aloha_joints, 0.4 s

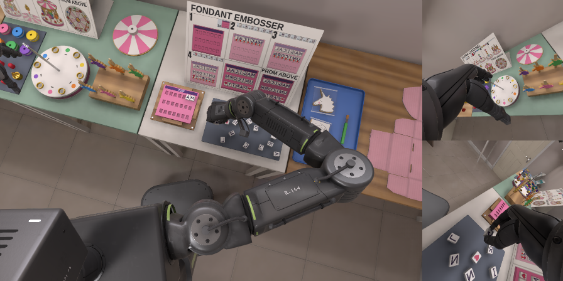R joints 92 86 -117 119 109 -42 -56, 368 -286 84, -1 -1 -100, 29 96 -1, 6, tips 13 27 104, 13 54 105, 5 37 53, -9 35 48, -18 34 43. L joints 132 54 -114 116 83 -70 62, 510 204 350, 0 0 -100, -100 0 0, 81, tips 13 10 103, 18 -89 104, 3 -90 105, -11 -90 102, -24 -88 86. Torso joints 781. Base. Camera 140 -239 909, 20 -2 -98, -17 -99 -1
[2.300, 0.949, -1.997, 2.020, 1.455, -1.228, 1.080, 1.00, 0.013, 0.010, 0.103, 0.018, -0.089, 0.104, 0.003, -0.090, 0.105, -0.011, -0.090, 0.102, -0.024, -0.088, 0.086, 1.601, 1.496, -2.050, 2.082, 1.905, -0.735, -0.983, 0.08, 0.013, 0.027, 0.104, 0.013, 0.054, 0.105, 0.005, 0.037, 0.053, -0.009, 0.035, 0.048, -0.018, 0.034, 0.043, 0.781, 0.000, 0.000, 0.000]

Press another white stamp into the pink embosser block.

[2.299, 0.950, -1.998, 2.022, 1.453, -1.227, 1.081, 1.00, 0.013, 0.010, 0.103, 0.018, -0.089, 0.104, 0.003, -0.090, 0.105, -0.011, -0.090, 0.102, -0.024, -0.088, 0.086, 1.650, 1.433, -2.119, 2.175, 1.369, -0.538, -0.109, 0.00, 0.014, 0.039, 0.100, 0.014, 0.042, 0.101, 0.005, 0.037, 0.053, -0.009, 0.035, 0.048, -0.018, 0.035, 0.043, 0.782, 0.000, 0.000, 0.000]
